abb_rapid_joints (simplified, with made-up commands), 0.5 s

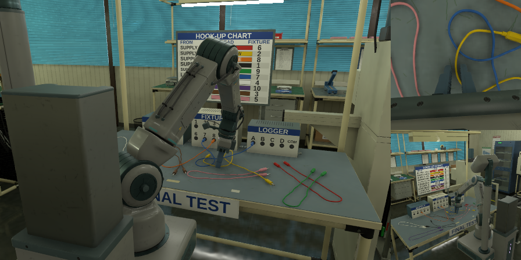R joints 40 39 30 100 -9 51 -108, 553 -115 14, -3 21 -98, 99 17 0, 15. Torso joints 415. Base. Camera -499 -311 466, 93 26 -28, 27 -96 0
MoveAbsJ [39.5,38.9,29.7,99.6,-8.9,50.8,-108.3], v10, fine, tool0;
g_MoveTo 15.2;
Set_torso [414.8];
Set_base [0.0,0.0,0.0];

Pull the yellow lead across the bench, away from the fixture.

g_MoveTo 0.2;
Set_base [0.2,0.0,0.0];
